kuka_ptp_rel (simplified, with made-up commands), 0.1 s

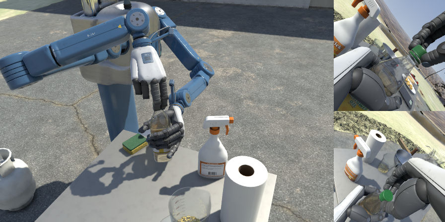R joints 17 100 9 130 77 -102 83, 510 -543 278, 0 0 -100, 65 -76 0, 27, tips 20 41 177, 34 90 178, 8 89 178, -14 61 79, -32 60 72. L joints 55 -14 -77 82 -152 18 -67, 496 -594 154, -45 -89 -5, -89 45 2, 27, tips 23 -22 176, 29 -77 177, 6 -65 176, -17 -75 172, -40 -145 147. Torso joints 321. Camera 907 -1208 781, -39 72 -58, 89 44 -5

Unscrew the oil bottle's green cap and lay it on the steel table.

R: PTP_REL {A1 -1.56, A2 -1.28, A3 2.12, A4 0.08, A5 -0.69, A6 -1.24, A7 -0.29}
R: GRIP(12.0)
L: PTP_REL {A1 -0.08, A2 0.01, A3 -0.04, A4 -0.06, A5 -0.04, A6 -0.10, A7 -0.03}
L: GRIP(13.3)
L: SET_thumb({thumb_x -1.2, thumb_y 0.5, thumb_z -0.7})
L: SET_middle({middle_x 0.0, middle_y -1.7, middle_z 0.0})
SET_torso({t1 1.2})
